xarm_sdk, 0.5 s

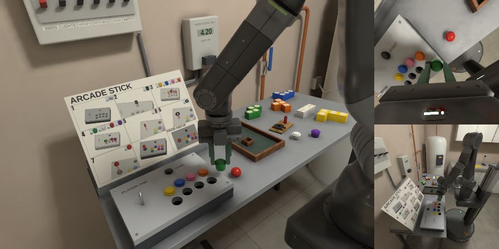R 375 141 919, 0 -1 -100, -59 -81 1, 32. Base. Camera -24 470 1305, 77 -45 -46, -54 -84 -9
arm.set_servo_cartesian([375.2, 141.4, 918.7, 179.6, -0.5, -36.1])
arm.set_gripper_position(245)
base.move(0.0, 0.0, 0.0)

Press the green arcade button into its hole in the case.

arm.set_servo_cartesian([372.8, 253.7, 918.4, 180.0, -0.1, -36.1])
arm.set_gripper_position(0)
base.move(0.0, 0.1, 0.0)
